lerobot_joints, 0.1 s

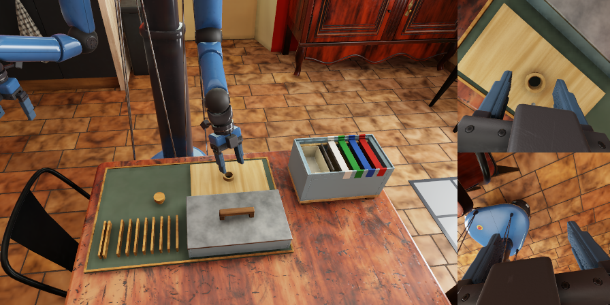R joints 29 -3 116 0 -113 -29, 364 -376 202, 0 0 -100, 0 -100 0, 94. L joints 12 -14 102 -11 -70 31, 399 322 81, 27 24 -93, 66 -75 0, 62. Torso joints 817. Base. Camera 1110 353 843, -71 -4 -70, -8 100 2
{"right_j1.pos": 29.4, "right_j2.pos": -2.8, "right_j3.pos": 115.5, "right_j4.pos": 0.0, "right_j5.pos": -112.7, "right_j6.pos": -29.4, "right_grip.pos": 100, "left_j1.pos": 11.8, "left_j2.pos": -13.9, "left_j3.pos": 101.5, "left_j4.pos": -10.9, "left_j5.pos": -69.6, "left_j6.pos": 31.4, "left_grip.pos": 66, "t1.pos": 816.7, "forward.pos": 0.0, "left.pos": 0.0, "turn_left.pos": 0.0}

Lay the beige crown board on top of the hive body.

{"right_j1.pos": 29.4, "right_j2.pos": -2.8, "right_j3.pos": 115.6, "right_j4.pos": 0.0, "right_j5.pos": -112.7, "right_j6.pos": -29.4, "right_grip.pos": 100, "left_j1.pos": 10.0, "left_j2.pos": -13.8, "left_j3.pos": 98.8, "left_j4.pos": -11.1, "left_j5.pos": -67.9, "left_j6.pos": 33.6, "left_grip.pos": 66, "t1.pos": 816.8, "forward.pos": 0.1, "left.pos": 0.2, "turn_left.pos": 0.0}
